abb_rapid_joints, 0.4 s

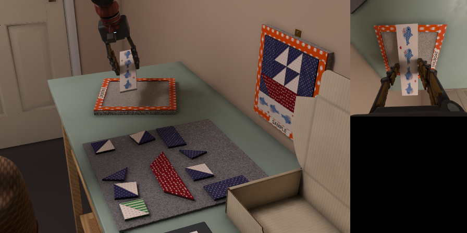R joints -38 10 26 88 -1 36 -36, 557 413 142, 27 20 -94, -94 28 -21, 56. Torso joints 119. Base. Camera 271 -937 653, 29 84 -46, 95 -32 0
MoveAbsJ [-38.3,10.5,25.8,88.0,-1.1,36.0,-36.1], vmax, fine, tool0;
g_MoveTo 56.2;
Set_torso [118.7];
Set_base [0.0,0.0,0.0];

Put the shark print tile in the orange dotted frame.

MoveAbsJ [-42.2,24.9,21.0,75.1,1.8,55.4,-31.6], vmax, fine, tool0;
g_MoveTo 53.0;
